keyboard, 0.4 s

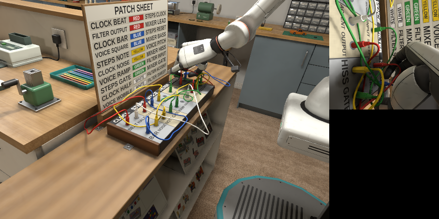R 110 361 899, -12 79 60, -98 -1 -18, 8, tips 24 46 155, 25 88 157, 9 62 106, -14 57 94, -30 56 84. Base. Camera 421, 3 51 86, 100 -6 0

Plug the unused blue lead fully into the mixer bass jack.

> a1 r7 w3 x1
